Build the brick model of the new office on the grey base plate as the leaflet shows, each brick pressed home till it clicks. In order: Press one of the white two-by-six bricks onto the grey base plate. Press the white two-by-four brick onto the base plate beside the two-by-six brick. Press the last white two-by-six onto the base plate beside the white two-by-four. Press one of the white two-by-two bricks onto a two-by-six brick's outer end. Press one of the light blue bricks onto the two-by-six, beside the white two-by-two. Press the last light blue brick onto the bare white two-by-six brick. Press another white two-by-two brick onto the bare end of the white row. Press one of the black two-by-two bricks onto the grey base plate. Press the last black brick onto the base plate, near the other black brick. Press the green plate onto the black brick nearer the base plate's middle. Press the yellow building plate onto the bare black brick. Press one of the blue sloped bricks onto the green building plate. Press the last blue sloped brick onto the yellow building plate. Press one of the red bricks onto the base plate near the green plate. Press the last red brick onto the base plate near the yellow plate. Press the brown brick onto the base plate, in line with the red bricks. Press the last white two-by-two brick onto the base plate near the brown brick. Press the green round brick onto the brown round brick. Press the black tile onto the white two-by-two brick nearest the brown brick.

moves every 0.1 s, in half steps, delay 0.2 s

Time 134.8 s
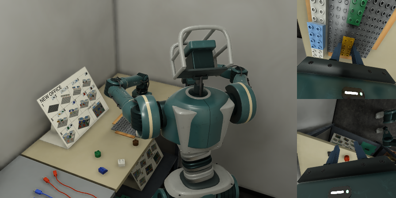C531 R564750673500600500517500401046e622693625 L494769652500600500409500542031e461692588

L500526500
hold
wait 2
L500514500
L500506500500500500515
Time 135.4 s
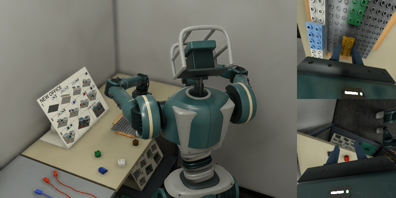C531 R564750672500600500517500401046e622693625 L494769652500600500409500542031e461692588

L500504500
L500500500
hold
L501494498
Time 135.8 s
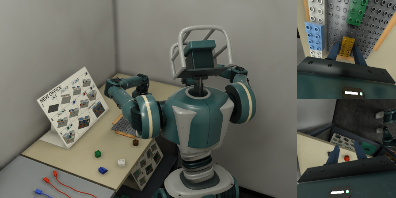C531 R564750673500600500517500401046e622693625 L494769652500600500409500542046e460692588

L500474489500502500500e487476494
L498452473500506500500
L498442445500510500500
L496448418500512500500
